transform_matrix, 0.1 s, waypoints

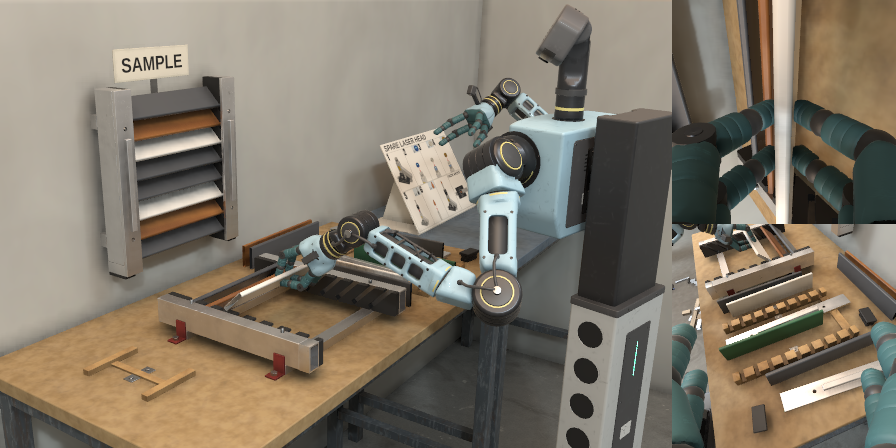R 468 -150 322, 5 88 -48, 98 -13 -13, 112, tips 19 -66 131, 19 66 131, -19 66 131, -19 -66 131. L 396 506 106, 76 23 -61, -60 -14 -79, 4, tips 19 11 130, 19 -9 130, -19 -9 130, -19 11 130. Base. Camera -804 1476 694, 70 -65 -29, -68 -74 1
right matrix: 0.174 0.983 0.051 0.468 0.463 -0.127 0.877 -0.150 0.869 -0.129 -0.478 0.322; gripper: 0.112; thumb: 0.019 -0.066 0.131; index: 0.019 0.066 0.131; middle: -0.019 0.066 0.131; ring: -0.019 -0.066 0.131
left matrix: 0.262 -0.597 0.758 0.396 -0.964 -0.135 0.227 0.506 -0.033 -0.791 -0.611 0.106; gripper: 0.004; thumb: 0.019 0.011 0.130; index: 0.019 -0.009 0.130; middle: -0.019 -0.009 0.130; ring: -0.019 0.011 0.130
base: 0.000 0.000 0.000

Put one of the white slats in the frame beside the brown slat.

right matrix: 0.173 0.984 0.051 0.468 0.463 -0.127 0.877 -0.150 0.869 -0.128 -0.478 0.322
left matrix: 0.238 -0.593 0.770 0.402 -0.971 -0.137 0.194 0.509 -0.010 -0.794 -0.608 0.100; gripper: 0.000; thumb: 0.019 -0.007 0.120; index: 0.019 0.017 0.114; middle: -0.019 0.017 0.114; ring: -0.019 -0.019 0.112
